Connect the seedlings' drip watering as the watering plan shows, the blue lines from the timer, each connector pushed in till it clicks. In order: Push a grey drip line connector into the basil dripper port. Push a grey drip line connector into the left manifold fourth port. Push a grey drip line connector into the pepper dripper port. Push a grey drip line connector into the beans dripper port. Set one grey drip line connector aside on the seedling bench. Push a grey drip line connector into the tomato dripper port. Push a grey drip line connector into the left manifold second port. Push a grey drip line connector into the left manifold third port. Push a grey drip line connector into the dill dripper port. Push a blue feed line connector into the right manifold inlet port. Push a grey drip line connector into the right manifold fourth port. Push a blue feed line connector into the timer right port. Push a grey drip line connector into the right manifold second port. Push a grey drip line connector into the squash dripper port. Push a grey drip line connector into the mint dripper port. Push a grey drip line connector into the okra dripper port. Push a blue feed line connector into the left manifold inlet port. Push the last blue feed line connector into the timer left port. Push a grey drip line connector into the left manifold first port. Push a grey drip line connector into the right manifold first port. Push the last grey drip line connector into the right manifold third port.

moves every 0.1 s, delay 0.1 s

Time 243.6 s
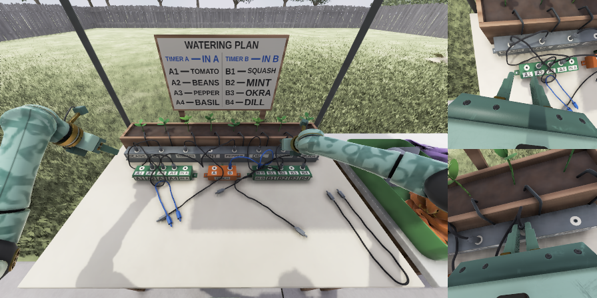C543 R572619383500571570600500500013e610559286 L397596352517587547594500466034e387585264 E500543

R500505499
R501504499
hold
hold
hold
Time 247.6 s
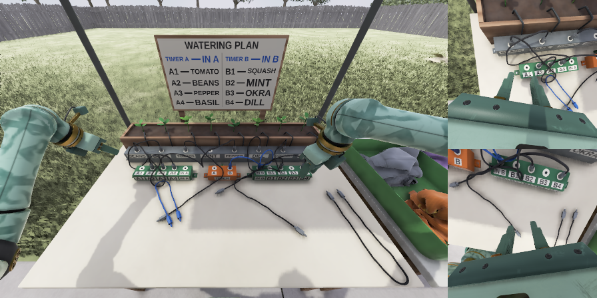C543 R566596322499600505589499545034e625538273 L397596352517587547594500466034e387585264 E500543

R497527460476487486500
R498531463476487485500
R499534466477489484500
R500537471479490484500
R501539475481492484500
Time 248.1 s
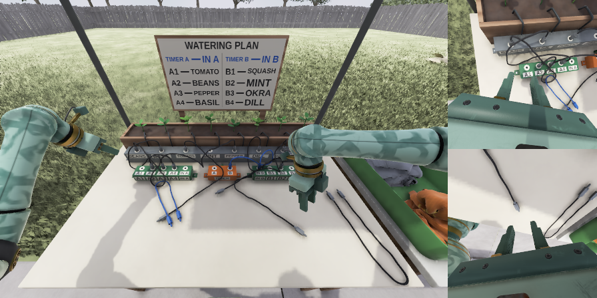C543 R565612303527591468577500564034e614539286 L397596352517587547594500466034e387585264 E500543

R502536482484494485500
R502533488487496488500
R501526493491498491500
R501519496494499494500
R501510499
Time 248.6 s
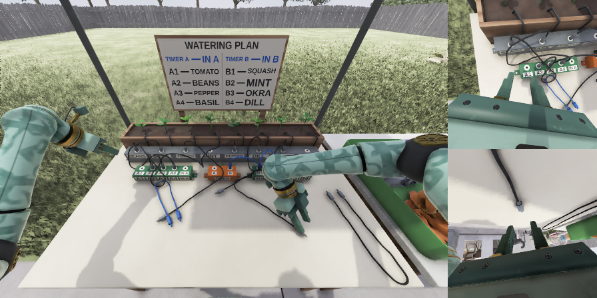C543 R565629296548572451571500570034e597550297 L397596352517587547594500466034e387585264 E500543

hold
R500500500
R500500500500500500500
hold
hold
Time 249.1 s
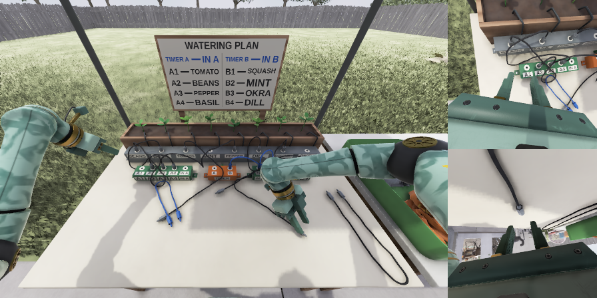C543 R565631296550571450571500570034e594552298 L397596352517587547594500466034e387585264 E500543

R500507501501499500494
R500515502501498500500
R501519501500497500500
R501517501
R500513500
